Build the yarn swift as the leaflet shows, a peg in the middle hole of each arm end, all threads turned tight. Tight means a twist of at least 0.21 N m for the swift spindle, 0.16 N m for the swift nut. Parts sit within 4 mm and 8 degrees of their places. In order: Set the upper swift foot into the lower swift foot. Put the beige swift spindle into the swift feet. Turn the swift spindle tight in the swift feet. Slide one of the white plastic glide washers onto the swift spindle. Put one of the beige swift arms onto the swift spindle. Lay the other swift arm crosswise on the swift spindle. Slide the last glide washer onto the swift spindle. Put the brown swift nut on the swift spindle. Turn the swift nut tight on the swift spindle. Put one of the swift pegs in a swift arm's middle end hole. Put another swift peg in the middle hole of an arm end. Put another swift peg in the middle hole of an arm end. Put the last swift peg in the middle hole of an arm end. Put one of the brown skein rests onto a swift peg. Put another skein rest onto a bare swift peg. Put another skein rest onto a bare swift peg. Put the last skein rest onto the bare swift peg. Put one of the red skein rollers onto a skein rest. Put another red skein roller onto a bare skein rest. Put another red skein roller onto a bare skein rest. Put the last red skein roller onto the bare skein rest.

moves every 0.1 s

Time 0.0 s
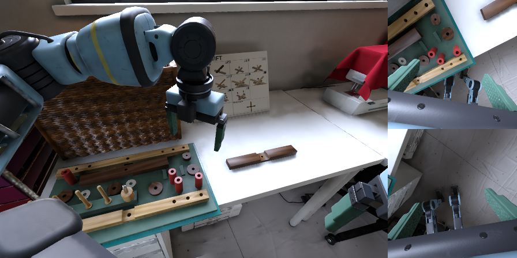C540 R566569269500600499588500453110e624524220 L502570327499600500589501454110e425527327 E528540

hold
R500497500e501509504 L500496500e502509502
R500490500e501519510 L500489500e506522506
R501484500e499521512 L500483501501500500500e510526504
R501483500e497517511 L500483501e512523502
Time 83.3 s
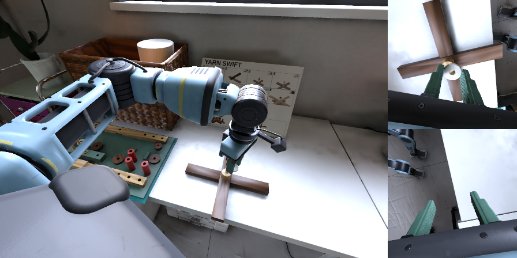C541 R604586276466593510528500596062e621554196 L532603326499600501431500428030e456544342 E539541

hold
hold
hold
hold
L496503505
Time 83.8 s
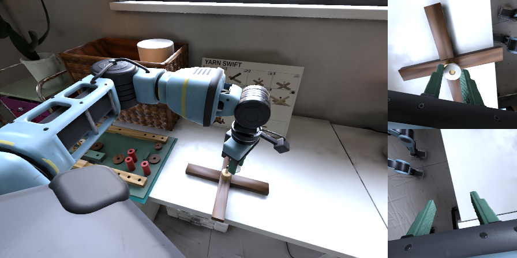C541 R604586276466593510528500596062e621554196 L533603326500600501431500428030e457544342 E539541

L492505510
L490506511
L491506510
L495506506
L499506502
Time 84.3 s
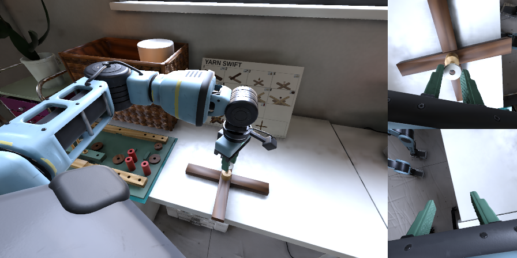C541 R604586276466593510528500596062e621554196 L529606330500600500431500428030e452546343 E539541

L500506500
L500507500
L500508500
L500507500
L500504499
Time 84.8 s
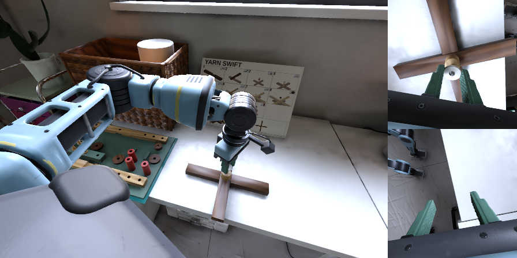C541 R604586276466593510528500596062e621554196 L529610330500600501431500428029e452548343 E539541

L500502499499500500500
hold
hold
L500508500
L500515500
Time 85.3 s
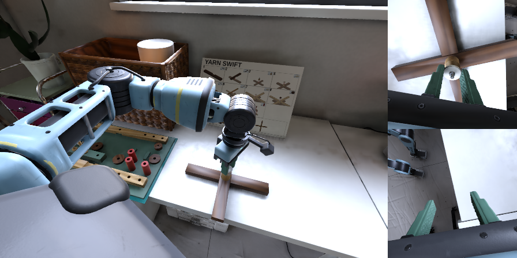C541 R604586276466593510528500596062e621554196 L529612330500600500431500428029e452549343 E539541

L499515500
L499511500
L499506500
hold
hold
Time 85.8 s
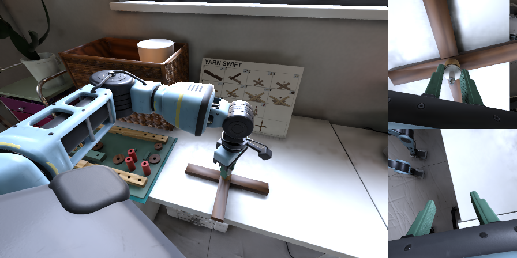C541 R604586276466593510528500596062e621554196 L529615330500600500431500428029e453551343 E539541

L499503500500500500511
hold
hold
hold
L501497500
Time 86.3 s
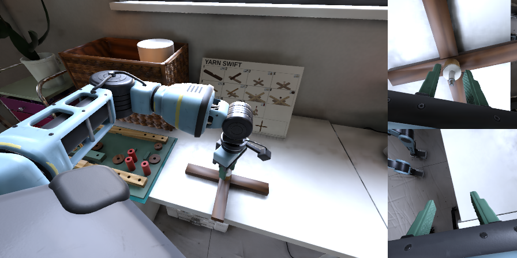C541 R604586276466593510528500596062e621554196 L529616330500600500431500428040e452551343 E539541

L501487500e500489501
L499476501
L493471502500499500500
L484472502500498500500
L468482504500496501500
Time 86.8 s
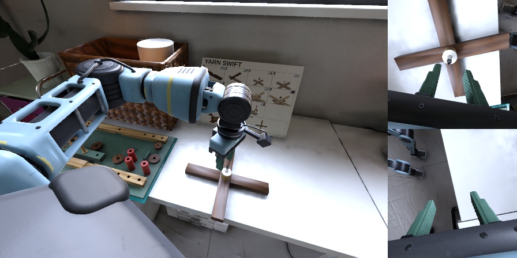C541 R604585276466593510528500596062e621554196 L524603331500600500432501426040e448544343 E539541

L455491507500494501500
L448497507500494500500
L447497507500494500500e444497493
Re500497499 L448498506500493500500e447497489
L448498506499493501500e448499485
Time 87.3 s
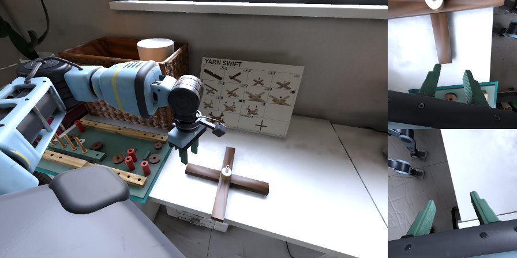C541 R604585276466593510528500596062e621554196 L495601335501600501442501418040e420543340 E539541

L448500505499494501500e449500481
L448502504500494500500
L448502504500494500500
L448503504500494501500
L449505504500493501500
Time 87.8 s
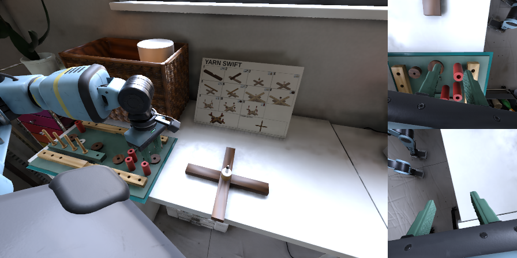C541 R604586276466593510528500596062e621554196 L467603337500600500452500412040e392545326 E539541

L449507503500493501500
L449507502500494501500
L448508502500494500500
L449508502500494500500e468502456
L449509502500494501500e472504456
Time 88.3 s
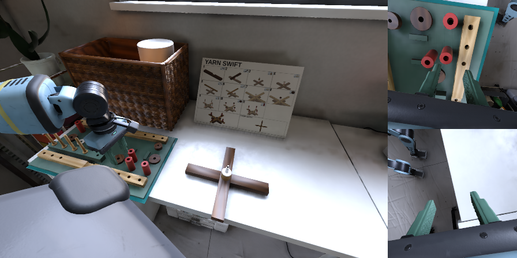C541 R604586276466593510528500596062e621554196 L438607339500600500463500407040e371545303 E539541

L450511502500494501500e478502458
L450513501500494501500
L458511500500495500500
L467509500501497500500
L481506500
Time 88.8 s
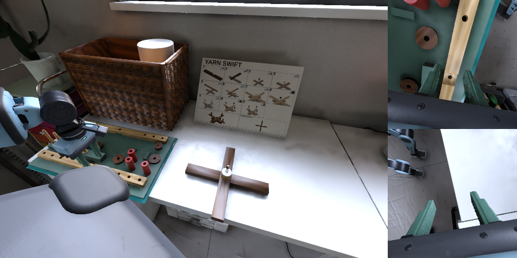C541 R604586276466593510528500596062e621554196 L415613339500600500471500404040e363545284 E539541

L494502500
hold
hold
L500505500502499500500
L500511500504499499500
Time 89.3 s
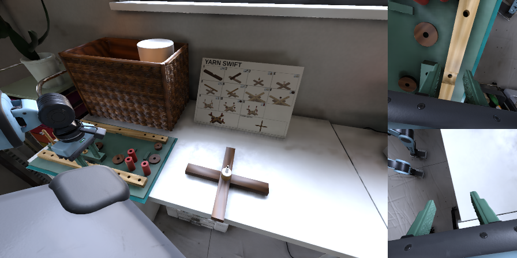C541 R604586276466593510528500596062e621554196 L415615339500600502472502404040e362544282 E539541

L500513499504500498500
L500513499503500498500e499504495
L500512500502500499500
L500512500
L500511500
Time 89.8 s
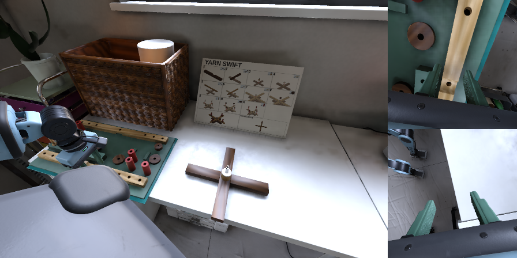C541 R604586276466593510528500596062e621554196 L415622339502600506472506404040e362546281 E539541

L500509500
L500505500
hold
hold
L500500500500500500460
hold
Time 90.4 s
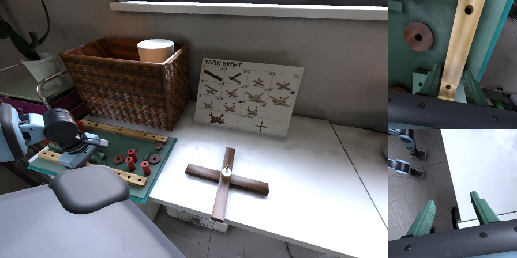C541 R604586276466593510528500596062e621554196 L415624339502600506472507404035e362546282 E539541

hold
hold
L500498500
L500486500
L501471500e498500492
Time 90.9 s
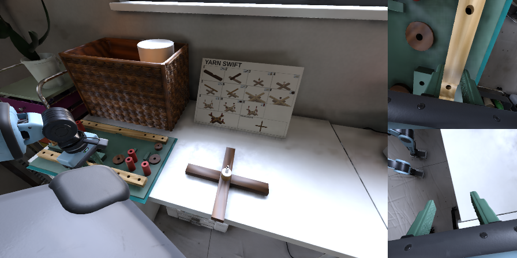C541 R604586276466593510528500596062e621554196 L415622339502600506472507404030e362545281 E539541

L506461500e498502494
L513458500e501501503
L525461499500500501500e504500516
L536466499e509500530
L543476499499500501500e515500541
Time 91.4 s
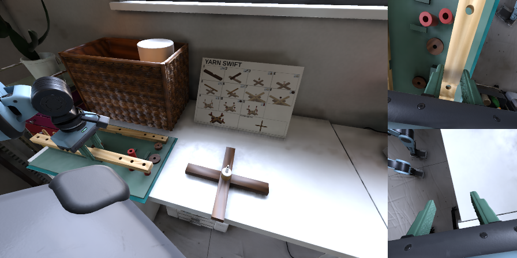C541 R604586276466594510528500596062e621554196 L425601338502600507472507404030e363546286 E539541

L548485499
L551493499499501500500
L552497499499501499500
L553501498
L553501498499500500500
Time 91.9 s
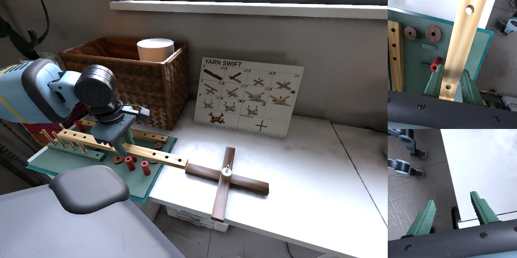C541 R604585276466594510528500596062e621553196 L453596337501600505472505404030e378544312 E539541

L553502499
L553503499499501500500e546497541
L553503499
L552503499499500500500
L552504498
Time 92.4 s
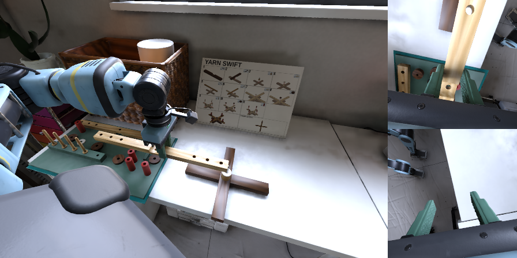C541 R604586276466594510528500596062e621554196 L482598337500600503471503404030e404544334 E539541

L553503498499501500500
L553503499
L553503499e552500513
L552504499499500499500e550499509
L552503499
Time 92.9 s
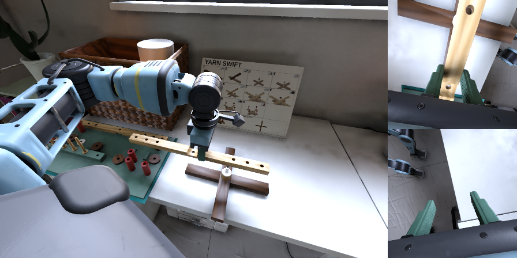C541 R604585276466594510528500596062e621554196 L512600335500600501471501404030e434544343 E539541

L552503499500501500500
L552502499500501500500
L545503499
L535502499500500500500
L518501500
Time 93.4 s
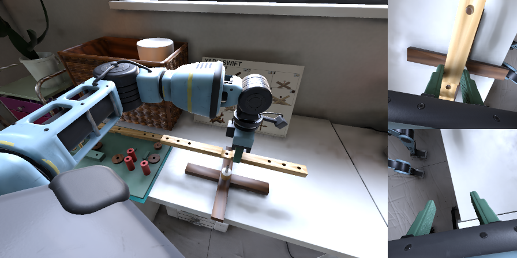C541 R604585276466594510528500596062e621553196 L537601334499600500470500405030e460546342 E539541

L505500501
hold
hold
hold
hold
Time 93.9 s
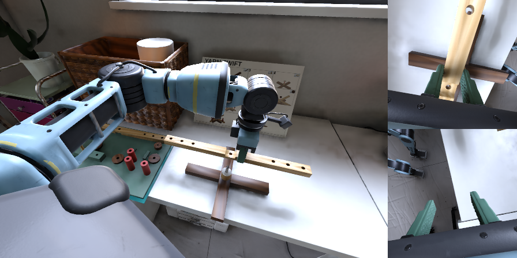C541 R604585276466593510528500596062e621553196 L539601334500600500470500405030e461546341 E539541

L497502493
L495505486
L494506483e497500500
L495506485499499500500e497500500
L497505491
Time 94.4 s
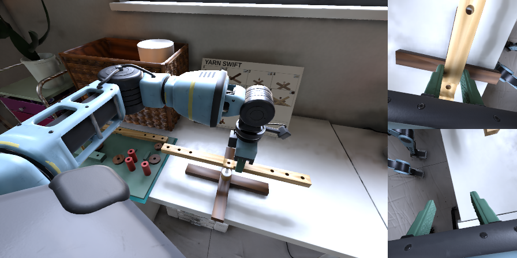C541 R604586276466593510528500596062e621554196 L536605328500600500471500404030e460547342 E539541

L498506497
L500505500
L500507500
L500507500
L500506500
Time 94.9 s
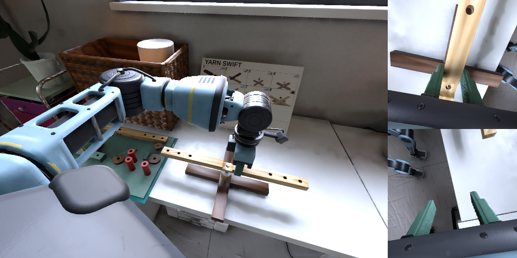C541 R604586276466593510528500596062e621554196 L536608328500600500471500404030e459549342 E539541

L500505499
hold
hold
hold
L500505500
L500511500
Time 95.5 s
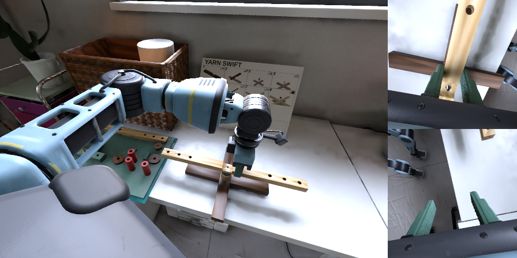C541 R604586276466593510528500596062e621554196 L536610328500600500471500404030e460550341 E539541

L499512500
L500508500
hold
hold
hold
L500502500500500500513
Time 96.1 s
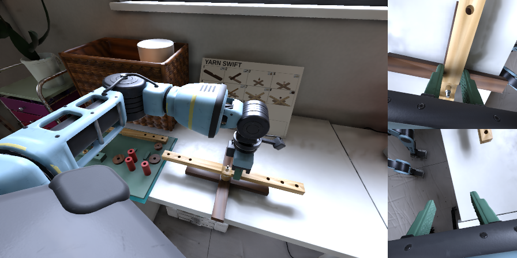C541 R604586276466593510528500596062e621554196 L536613328500600500471500404030e460552341 E539541

hold
hold
L500500500
L499492500
L499479500
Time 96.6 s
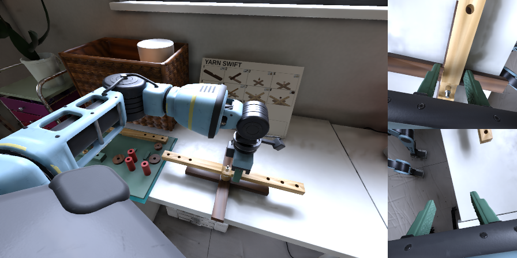C541 R604586276466593510528500596062e621554196 L536613328500600500471500404043e460552341 E539541

L490474506
L474479514e473487505
L461487521e460491505
L455495524e453495503
L453500525e451498500
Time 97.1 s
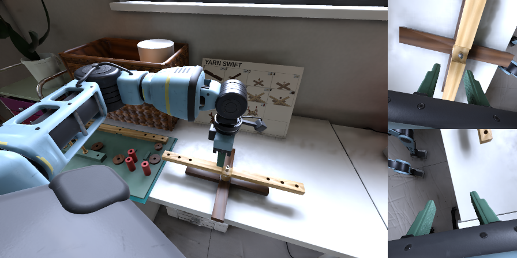C541 R604586276466593510528500596062e621554196 L521604336500600500471500404043e444547343 E539541

L452501525e451499497
L453500525e453499494
L453500526e454500491
L453500526e458498489
L452501525
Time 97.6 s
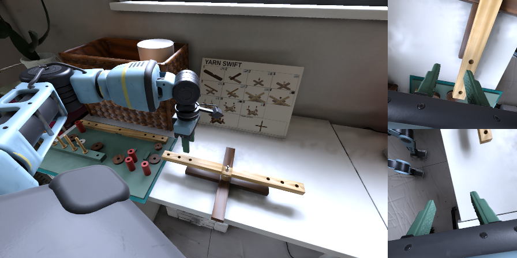C541 R604586276466593510528500596062e621554196 L495604350500600500471500404043e417546339 E539541

L452502525500499500500
L453503526
L453503526
L453504526501500501500
L453506525
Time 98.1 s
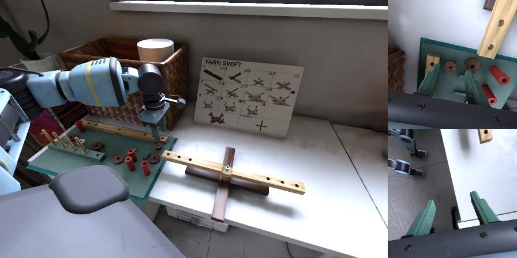C541 R604586276466593510528500596062e621554196 L468605364500600500472500404043e398546330 E539541

L453507525
L453508526
L453509526
L453510525500499500500
L453510525
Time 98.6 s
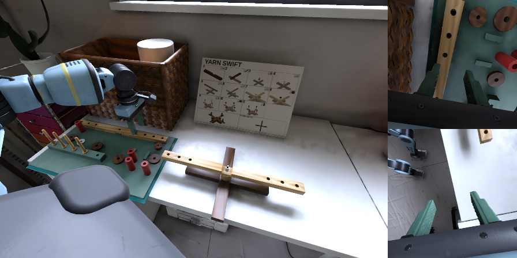C541 R604586276466593510528500596062e621554196 L442610378500600499472500404043e388546323 E539541

L457510523
L464508520501500501500
L476505513
L490502506
hold
